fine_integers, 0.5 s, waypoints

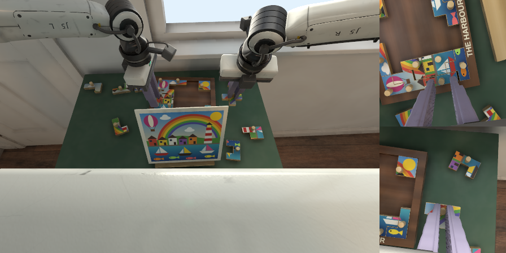R 490 -141 80, 24 -1 -97, -4 -100 0, 10. L 480 115 64, 0 -6 -100, -99 11 -1, 27. Base. Head 0 62. Camera 134 0 523, 47 0 -88, 0 -100 0
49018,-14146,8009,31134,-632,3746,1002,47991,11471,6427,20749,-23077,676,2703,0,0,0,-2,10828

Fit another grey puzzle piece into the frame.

54737,314,8064,31189,-529,3863,5,41642,23361,6339,17033,-26360,-1,2703,17,-1,-5,-21,10811
